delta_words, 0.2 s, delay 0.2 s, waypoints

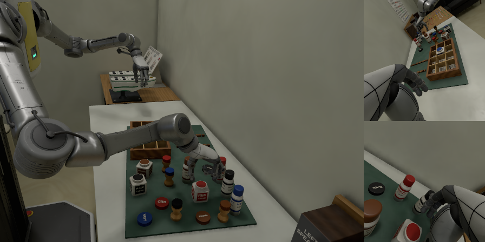R 113 530 687, 2 100 1, 98 -3 18, 59, tips 12 13 134, 26 88 136, 6 88 136, -11 44 72. L -210 425 1368, 0 100 0, -64 0 77, 60, tips 12 -13 134, 26 -89 136, 7 -89 135, -11 -44 71. Base. Camera 636, 3 43 90, 100 -7 0

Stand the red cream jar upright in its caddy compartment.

R right 1 down 6 away 1 tipright 1 open 1t500499500i500501500m500500500r500500499 L left 1 away 1 ccw 1 open 1t500500500i500500500m500500500r500500500 B500501500
